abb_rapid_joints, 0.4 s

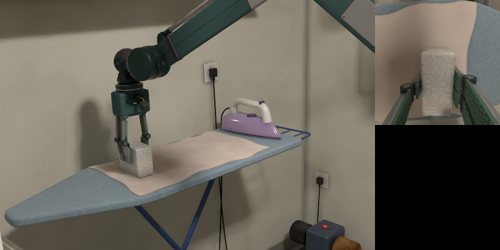R joints 34 50 118 0 90 15, 889 -584 951, 0 0 -100, 76 65 0, 59. Torso joints 183. Camera 576 833 1417, 9 -96 -26, -100 -8 -5
MoveAbsJ [34.2,50.2,118.0,0.1,90.0,15.3], vmax, fine, tool0;
g_MoveTo 59.5;
Set_torso [183.1];

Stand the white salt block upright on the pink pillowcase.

MoveAbsJ [34.2,50.2,118.1,0.1,90.0,15.3], vmax, fine, tool0;
g_MoveTo 99.7;
